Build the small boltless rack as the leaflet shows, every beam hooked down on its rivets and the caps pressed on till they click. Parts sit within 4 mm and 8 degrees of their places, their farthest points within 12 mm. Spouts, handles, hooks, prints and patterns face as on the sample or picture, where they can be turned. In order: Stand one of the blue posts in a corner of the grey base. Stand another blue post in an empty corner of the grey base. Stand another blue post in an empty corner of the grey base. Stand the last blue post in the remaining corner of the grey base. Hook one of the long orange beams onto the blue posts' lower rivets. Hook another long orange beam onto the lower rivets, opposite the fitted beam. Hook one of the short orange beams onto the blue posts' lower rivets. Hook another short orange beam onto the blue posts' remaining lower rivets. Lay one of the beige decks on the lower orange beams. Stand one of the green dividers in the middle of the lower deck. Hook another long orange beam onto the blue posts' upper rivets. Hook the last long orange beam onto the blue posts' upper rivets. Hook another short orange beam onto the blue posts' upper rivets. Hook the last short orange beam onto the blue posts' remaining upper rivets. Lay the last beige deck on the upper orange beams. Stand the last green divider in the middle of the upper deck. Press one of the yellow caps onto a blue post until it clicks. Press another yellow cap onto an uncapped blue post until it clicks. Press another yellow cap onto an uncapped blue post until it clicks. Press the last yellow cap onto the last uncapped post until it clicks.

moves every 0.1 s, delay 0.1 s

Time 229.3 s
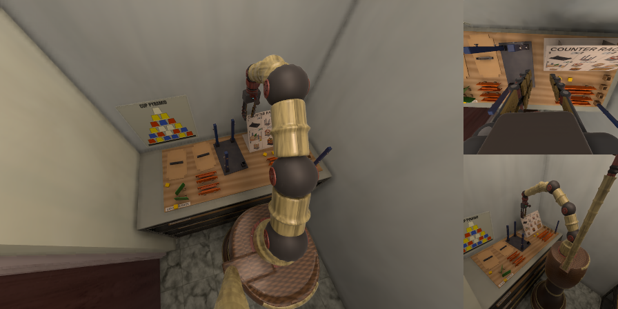C558 R529677435498600499594502533042e537561340

R553500479500501499500
R553501478
R553501479500501499500
R552503478
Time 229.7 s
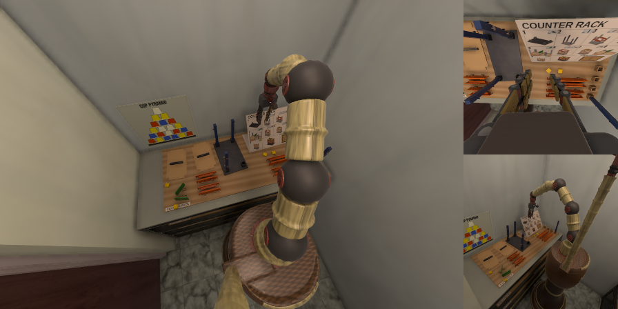C558 R554678426498600499595502532042e549556333

R552504479500501499500
R552504479
R552505479500501499500
R552505478
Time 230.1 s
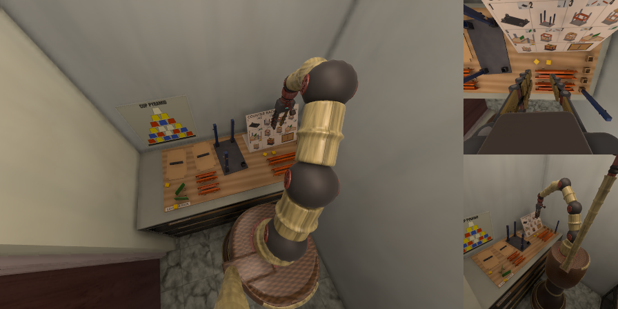C558 R573680419498600500595502531042e556555331

R551505478499501499500
R551504479
R551505479500501499500
R552505479
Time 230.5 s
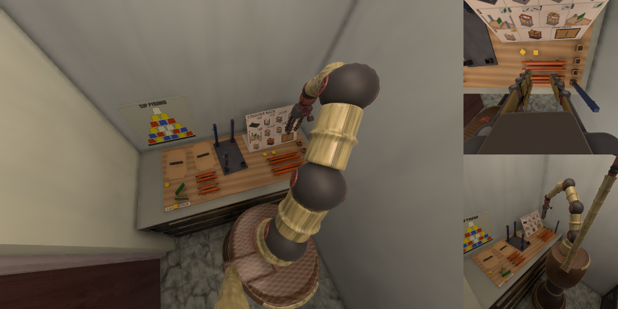C558 R598683410498600499596502529042e569555327

R552505478500501499500
R551505478500501499500
R551505479500501499500
R551505479500501499500
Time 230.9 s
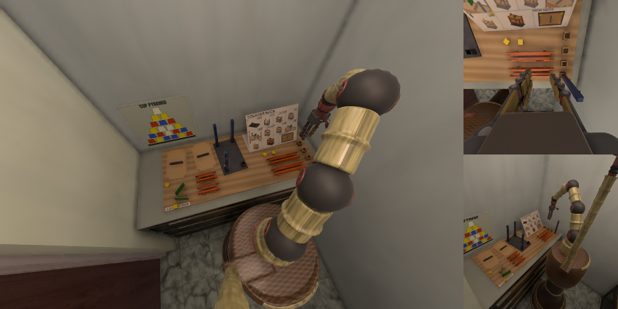C558 R617686402498600500596502528042e576557325

R551505479500501499500
R550504479500501499500
R546504481500501499500
R539503483500501499500
